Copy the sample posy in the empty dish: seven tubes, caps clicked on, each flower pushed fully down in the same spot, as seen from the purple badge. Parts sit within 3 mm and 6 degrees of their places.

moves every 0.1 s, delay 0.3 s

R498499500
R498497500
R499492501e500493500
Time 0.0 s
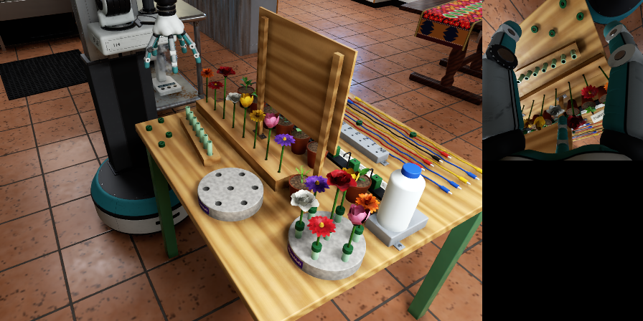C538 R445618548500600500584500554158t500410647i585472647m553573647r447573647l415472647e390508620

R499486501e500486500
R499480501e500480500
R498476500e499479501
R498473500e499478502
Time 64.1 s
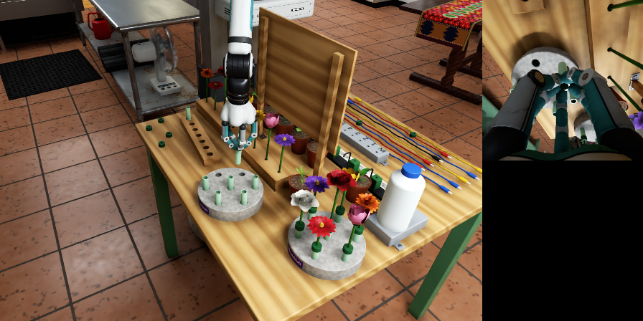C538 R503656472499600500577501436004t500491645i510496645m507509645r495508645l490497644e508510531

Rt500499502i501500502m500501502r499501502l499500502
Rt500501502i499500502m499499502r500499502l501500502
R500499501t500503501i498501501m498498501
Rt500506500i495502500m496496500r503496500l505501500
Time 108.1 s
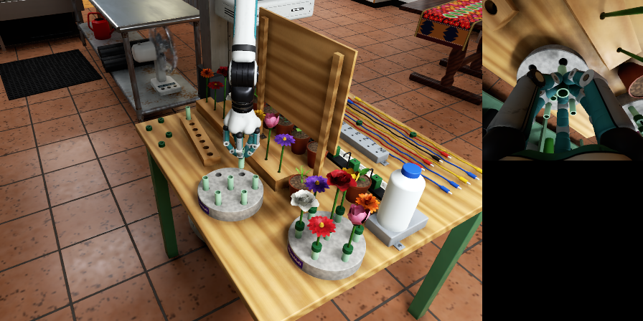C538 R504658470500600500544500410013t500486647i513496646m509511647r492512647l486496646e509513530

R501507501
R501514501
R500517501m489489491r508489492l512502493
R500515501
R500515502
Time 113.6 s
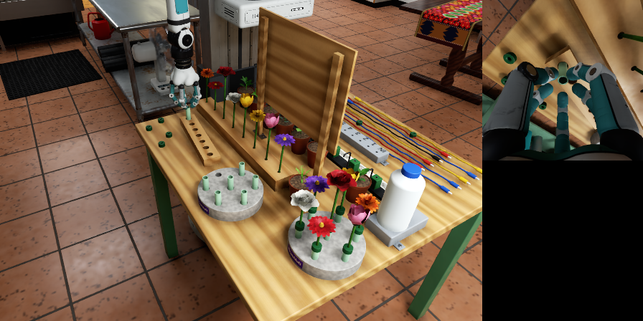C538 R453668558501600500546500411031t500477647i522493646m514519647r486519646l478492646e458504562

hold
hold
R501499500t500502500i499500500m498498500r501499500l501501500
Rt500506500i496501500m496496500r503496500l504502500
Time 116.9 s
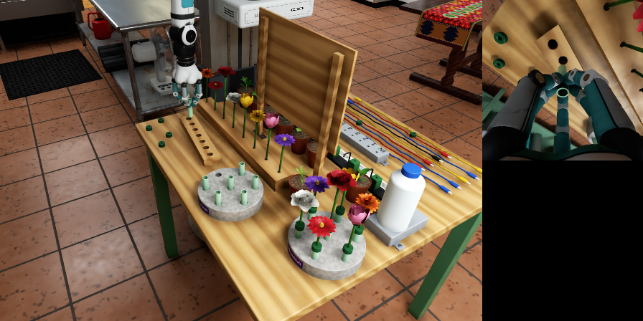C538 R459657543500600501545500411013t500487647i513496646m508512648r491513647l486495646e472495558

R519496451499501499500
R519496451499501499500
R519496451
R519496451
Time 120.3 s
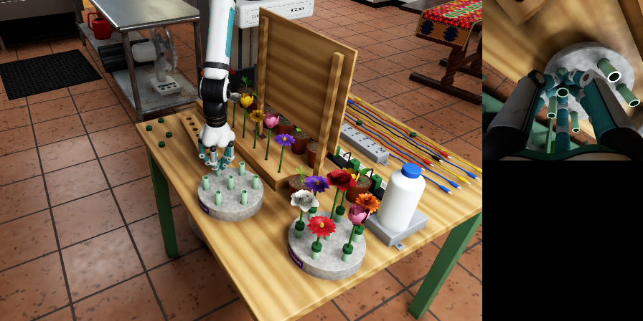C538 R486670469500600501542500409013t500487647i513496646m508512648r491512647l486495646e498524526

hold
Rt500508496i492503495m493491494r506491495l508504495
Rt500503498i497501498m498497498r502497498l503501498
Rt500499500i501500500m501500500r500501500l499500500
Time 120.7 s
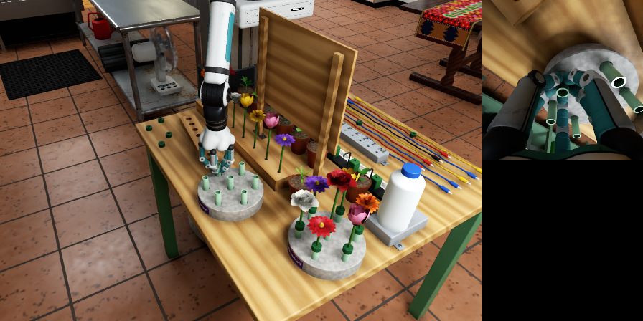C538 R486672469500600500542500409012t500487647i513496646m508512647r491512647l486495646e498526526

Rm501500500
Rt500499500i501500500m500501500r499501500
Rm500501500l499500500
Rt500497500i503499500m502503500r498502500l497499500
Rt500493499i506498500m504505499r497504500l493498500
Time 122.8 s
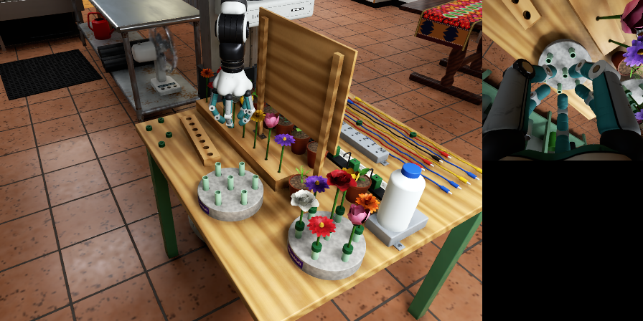C538 R500626474500600500542500409040t500472647i527491647m517523647r484522647l473491646e508491546

R526451510
R527451510
R527451510
R527452511
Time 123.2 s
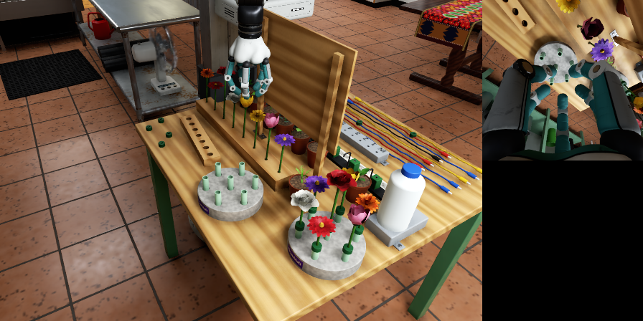C538 R511605478500600500542500409040t500472647i527491647m517523647r484522647l473491646e513480559

R527453511
R528453511
R529454511
R533458513
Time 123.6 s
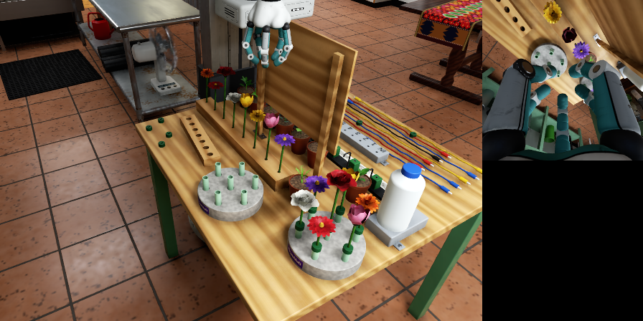C538 R523585482500600500542500409040t500472647i527491647m517523647r484522647l473491646e517473572

R537462515
R541470518
R545479520
R548490521
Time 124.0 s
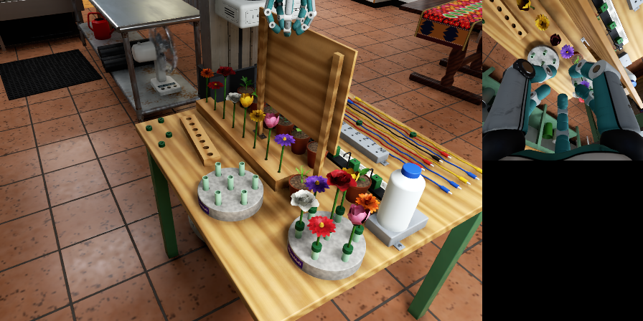C538 R538567487500600500542500409040t500472647i527491647m517523647r484522647l473491646e520469582

R549500521
R548511521
R546519521
R543526519
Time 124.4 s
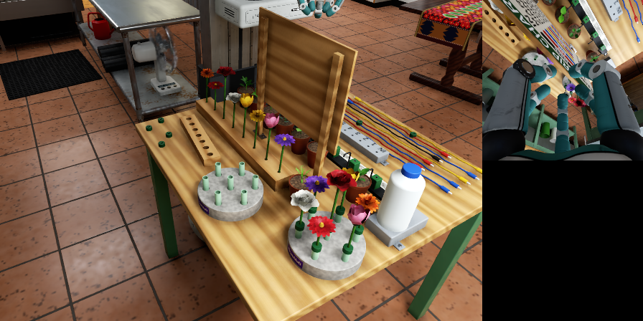C538 R555561495500600500542500409040t500472647i527491647m517523647r484522647l473491646e522468586

R540531517
R538535516
R537536517
R537537517
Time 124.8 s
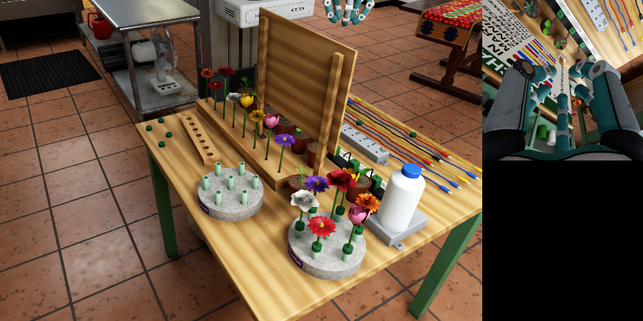C538 R577572503500600500542500409040t500472647i527491647m517523647r484522647l473491646e529470584

R536537516
R536537515
R536537515
R535538515
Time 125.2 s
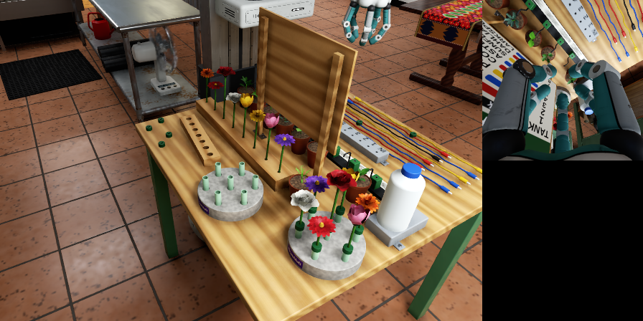C538 R594588510499600500542500409040t500472647i527491647m517523647r484522647l473491646e539474578

R535538515
R535537515
R535537515
R535538515
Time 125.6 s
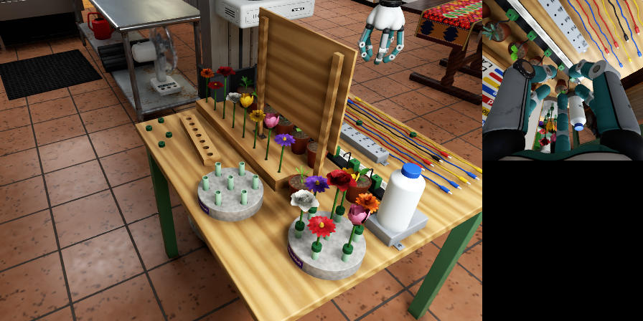C538 R610605516500600500542500409040t500472647i527491647m517523647r484522647l473491646e551481573

R536538515
R535537515
R535537515
R535538515
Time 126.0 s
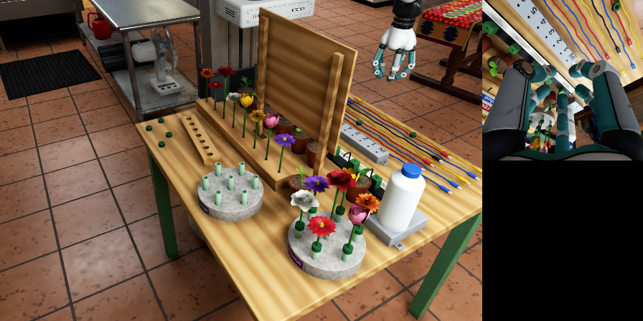C538 R626622522499600500542501409040t500472647i527491647m517523647r484522647l473491646e565492569

R535538515
R535538515
R535538515
R535538514
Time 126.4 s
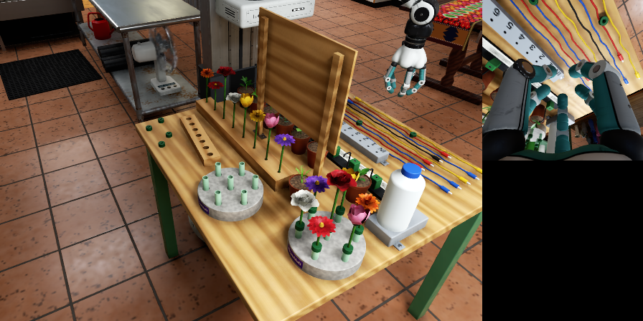C538 R640636528499600500542501409040t500472647i527491647m517523647r484522647l473491646e575502568

R535538514
R535538514
R533539514
R529541513
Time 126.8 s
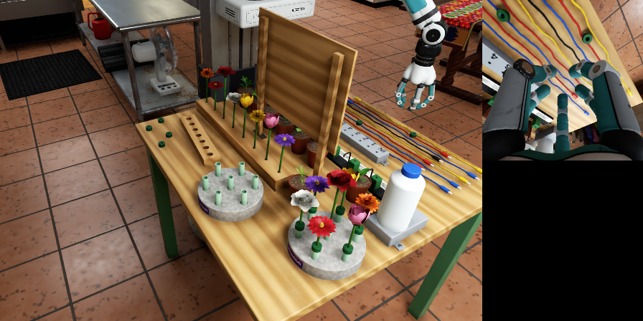C538 R657655535499600500542501409040t500472647i527491647m517523647r484522647l473491646e589525569

R523541510
R514534506
R505524502
R500512501
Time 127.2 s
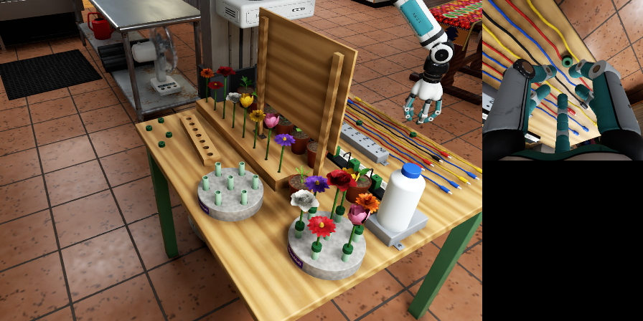C538 R669671539499600500542501409040t500472647i527491647m517523647r484522647l473491646e595542572

hold
hold
R499498500
hold
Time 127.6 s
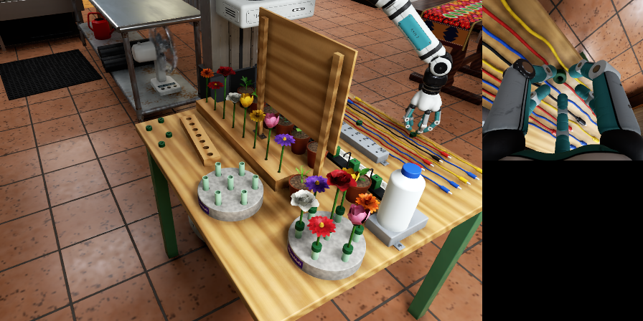C538 R672680541500600500542500409040t500472647i527491647m517523647r484522647l473491646e596557573

R498500500
R496506499
R494512498
R495514499
R497512500
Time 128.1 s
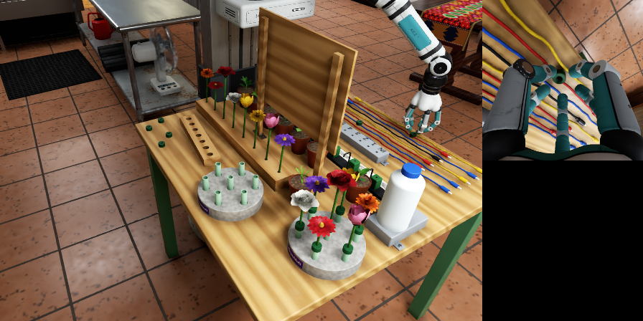C538 R672681540500600500542500409040t500472647i527491647m517523647r484522647l473491646e596558573

R498508500
hold
hold
Rt500502500i499500500m499499500r501498500l501500500
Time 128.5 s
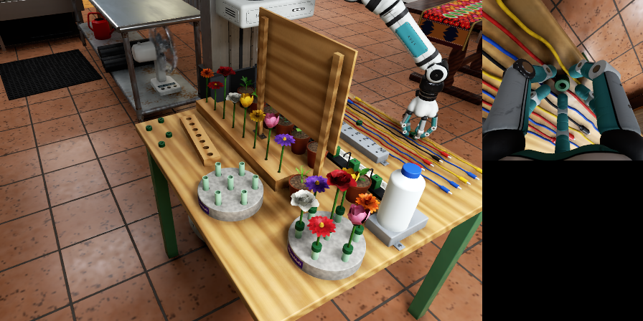C538 R671687540500600500542500409040t500472647i527491647m517523647r484522647l473491646e596562572

Rt500505500i495501500m497496500r503495500l504501500
Rt500505500
Rt500505500i495502500m497496500r504495500l504501500
Rt500505500i495502500m497496500r504495500l505501500
Rt500505500i495502500m497496500r504495499l504501500
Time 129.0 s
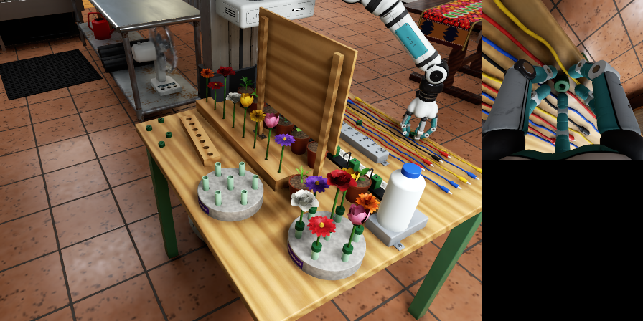C538 R671687540500600500542500409034t500475647i524492647m515521647r485520647l475492646e596563572

Rt500505500i495502500m497496500r504495499l505502500
Rt500501500i495502500m497496500r501499500l505502500
Ri495502500m497496500r500499499l505502500
Rt500502499i498500499m499499499r501498499l501500500
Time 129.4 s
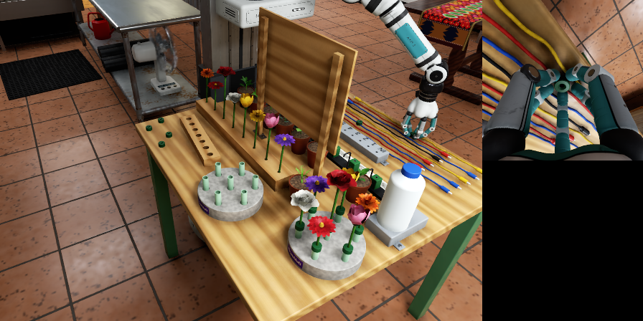C538 R671687540500600500542500409023t500481647i519494647m512517647r489515647l480493647e596563572

Rt500506497i494502496m497495496r505493496l505502496
Rt500510495i489504493m494491493r508489493l511504493
Rt500512494i486505492m492488492r510486491l514505492
Rl513504493
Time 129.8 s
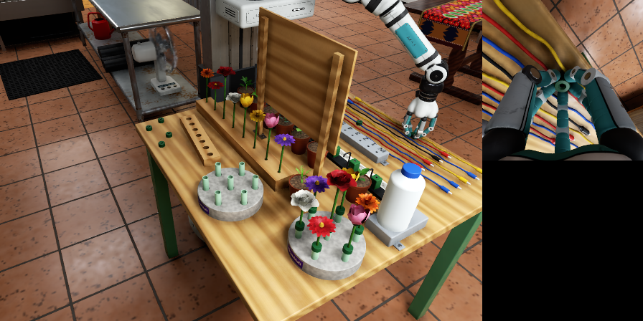C538 R671687540500600500542500409021t500481647i517494648m510515647r489515647l482494648e596563572

Rm492490494
Rt500510495r509487492
Rl513503493
hold
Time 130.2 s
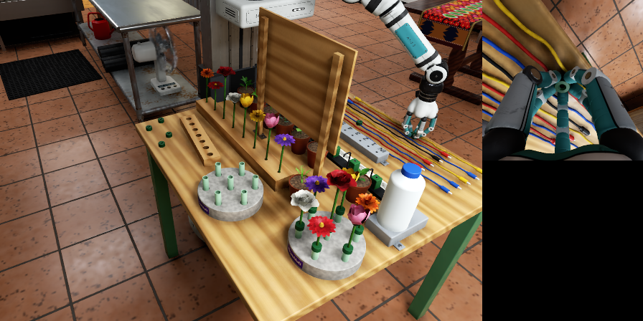C538 R671687540500600500542500409018t500483646i516495646m510514646r490514647l483495646e596563572

hold
R498498500
R497498500
hold
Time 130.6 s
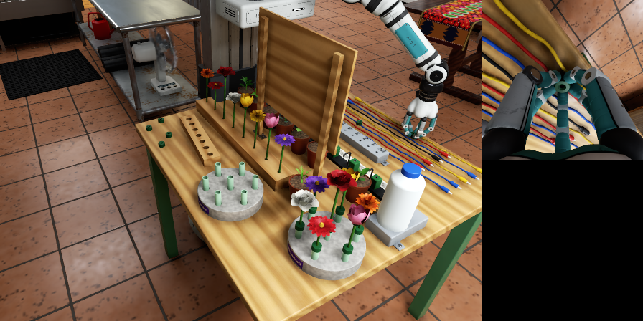C538 R671687540500600500542500409018t500482647i516495646m510514646r490514647l483495646e596563572

hold
hold
R498486500
R496471499
R490457495500499500500
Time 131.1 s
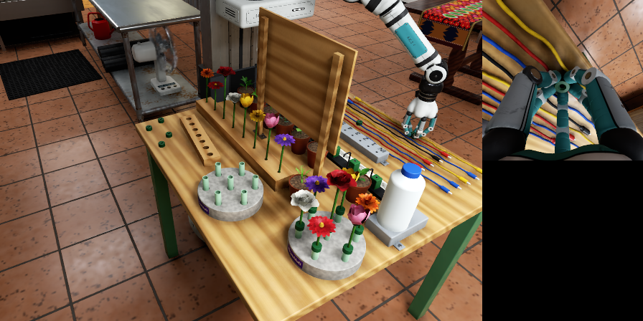C538 R671687540500600500542500409018t500482647i516495646m510514646r490514647l483495646e596562572

R481453491
R474451486500498500500
R469453485500497500500
R467455483
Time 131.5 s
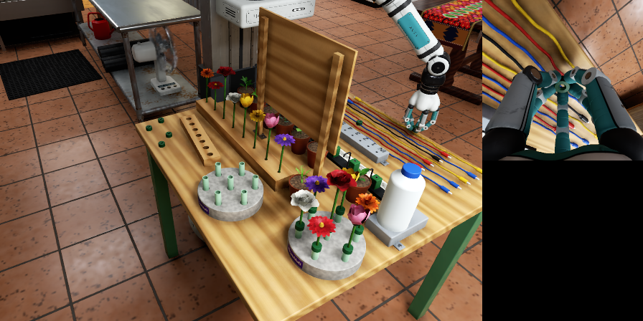C538 R668674538500600500542500409018t500482647i516495646m510514646r490514647l483495646e595544571

R466456483501498501500
R465456482501497501500
R465456482500497501500
R465457482
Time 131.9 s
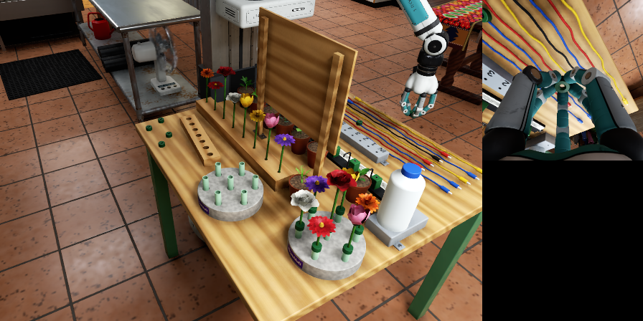C538 R655655531501600500545499411018t500482647i516495646m510514646r490514647l483495646e587521567

R465458482500498501500
R464458481500497500500
R464458481500497500500
R464459482500498501500
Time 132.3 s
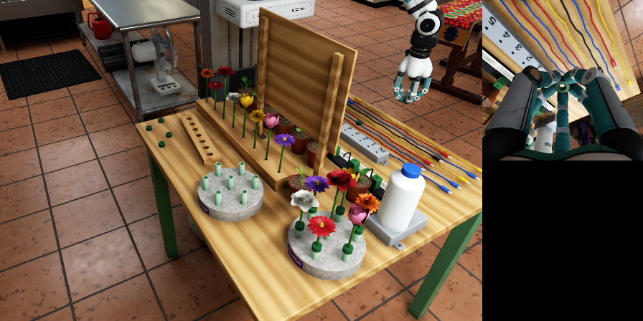C538 R641637524501600500548500412018t500482647i516495646m510514646r490514647l483495646e575504566

R464459482500498501500
R463459481500498501500
R462460480500497501500
R462461481
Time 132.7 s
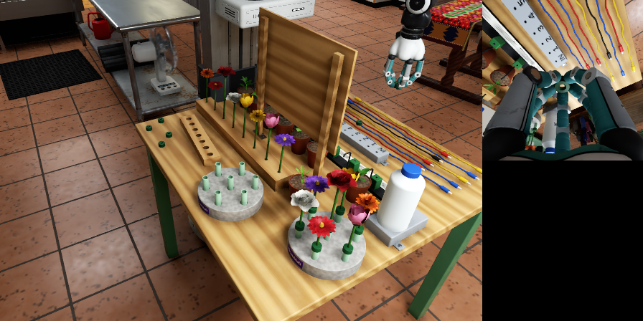C538 R628622517501600500551499414018t500482647i516495646m510514646r490514647l483495646e566494567

R462461481500498500500
R462461481500497500500
R462461481
R462461481500498501500i487503493
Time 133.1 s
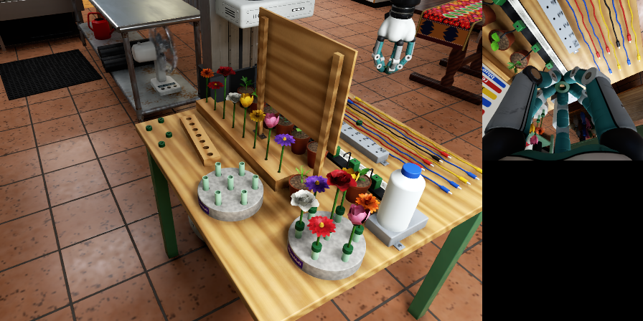C538 R611603508501600500555500416018t500482647i516495646m510514646r490514647l483495646e550482570

R461461480500498501500
R461462480500497501500
R460463481
R459464481500498500500
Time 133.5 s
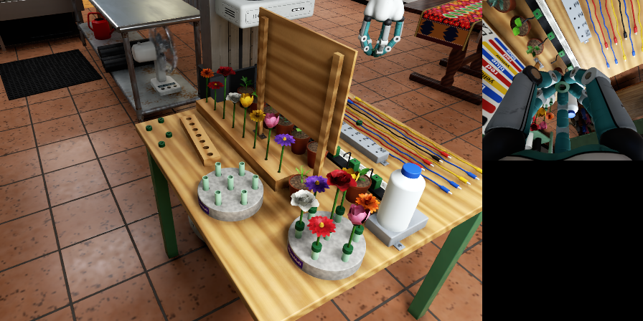C538 R595587499501600500558500418018t500482647i516495646m510514646r490514647l483495646e539476573

R459465480500497500500
R457469478
R454475477500498501500
R452485476500497501500
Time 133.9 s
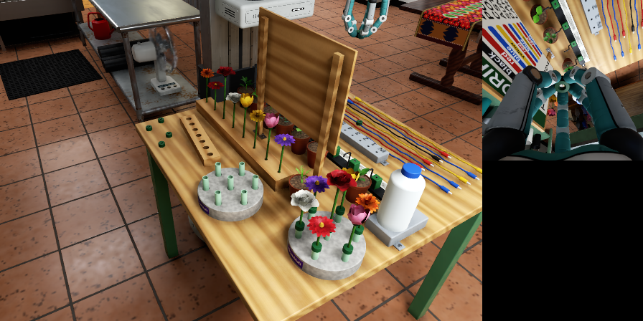C538 R578571491501600500561499420018t500482647i516495646m510514646r490514647l483495646e531473576

R451496475500497500500
R452512476500498500500
R455523477500498501500
R461534480500497501500
